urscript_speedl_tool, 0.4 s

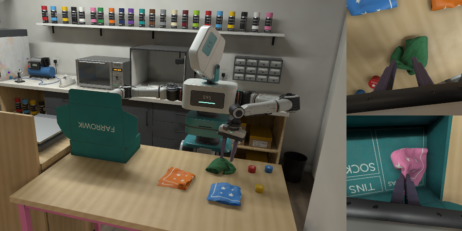R -319 664 1480, 17 98 -7, 88 -18 -45, 4. L 307 659 1320, -8 100 4, -87 -8 49, 43. Base. Camera 747, 1 32 95, 100 -4 0

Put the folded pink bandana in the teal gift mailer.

speedl(in_tool([0.004, 0.019, -0.018, 0.00, 0.00, 0.00]), a=5) # right
rq_move(244) # right
speedl(in_tool([0.000, 0.000, 0.000, 0.00, 0.00, 0.00]), a=5) # left
rq_move(168) # left
set_base([0.000, 0.000, 0.000])
